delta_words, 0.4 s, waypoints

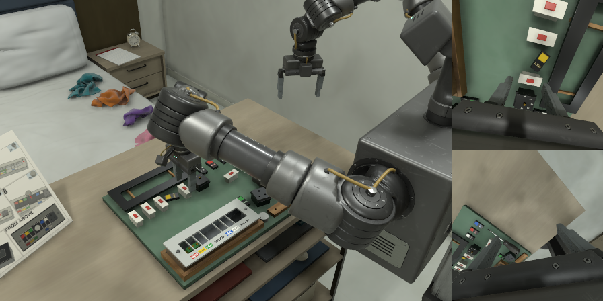R 231 597 1135, 0 100 0, 99 0 12, 110. L -120 778 917, 1 100 0, -65 0 76, 58. Base. Camera 848, 0 59 81, 100 0 0

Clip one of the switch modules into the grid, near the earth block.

R right 0 L left 3 down 20 away 4 tipaway 0 B500500500
